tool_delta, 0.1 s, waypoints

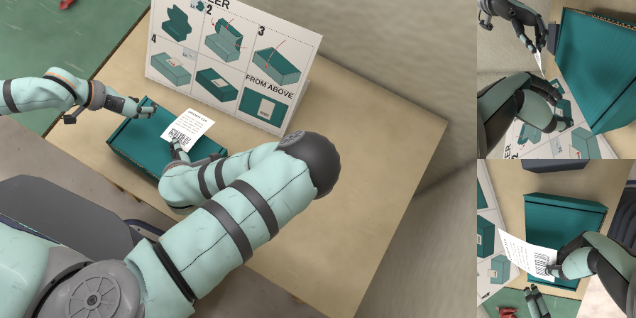R -136 892 343, -28 23 93, -1 97 -24, 0, tips 13 35 105, 18 43 106, 4 44 105. L -222 915 451, 34 79 52, -88 6 48, 32, tips 13 -17 105, 18 -62 105, 3 -62 106. Camera 1050, 1 95 32, 100 -1 0

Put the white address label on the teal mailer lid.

R480501510499501500501t501509496i499493497m500496498 L501500499500500500499t500500500i500500500m500500500
